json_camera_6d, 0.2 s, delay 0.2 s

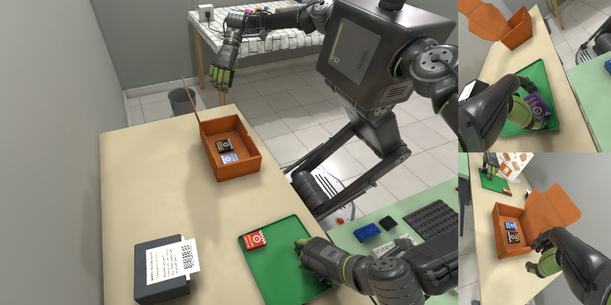R -6 -239 860, -6 77 63, -36 57 -74, 30, tips 15 24 125, 21 69 125, 4 69 126, -12 70 122, -27 72 109. L 214 278 585, 0 69 72, 59 58 -56, 66, tips 15 -6 125, 24 -87 126, 6 -87 126, -10 -40 66, -21 -39 59. Base. Camera 1415, 1 -69 -73
{"right": {"position": [-0.006, -0.239, 0.860], "rotation": [0.929, 0.272, -0.250, -0.365, 0.571, -0.735], "gripper": 0.030, "thumb": [0.015, 0.024, 0.125], "index": [0.021, 0.069, 0.125], "middle": [0.004, 0.069, 0.126], "ring": [-0.012, 0.070, 0.122], "little": [-0.027, 0.072, 0.109]}, "left": {"position": [0.214, 0.278, 0.585], "rotation": [0.807, -0.425, 0.410, 0.590, 0.585, -0.557], "gripper": 0.066, "thumb": [0.015, -0.006, 0.125], "index": [0.024, -0.087, 0.126], "middle": [0.006, -0.087, 0.126], "ring": [-0.010, -0.040, 0.066], "little": [-0.021, -0.039, 0.059]}, "base": [0.000, 0.000, 0.000]}

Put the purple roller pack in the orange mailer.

{"right": {"position": [-0.006, -0.239, 0.860], "rotation": [0.929, 0.272, -0.250, -0.365, 0.572, -0.735], "gripper": 0.030, "thumb": [0.015, 0.024, 0.125], "index": [0.021, 0.069, 0.125], "middle": [0.004, 0.069, 0.126], "ring": [-0.012, 0.070, 0.122], "little": [-0.027, 0.072, 0.109]}, "left": {"position": [0.213, 0.279, 0.585], "rotation": [0.808, -0.424, 0.410, 0.590, 0.587, -0.555], "gripper": 0.060, "thumb": [0.015, -0.011, 0.125], "index": [0.023, -0.084, 0.126], "middle": [0.006, -0.082, 0.126], "ring": [-0.010, -0.041, 0.066], "little": [-0.021, -0.039, 0.059]}, "base": [0.000, 0.000, 0.000]}
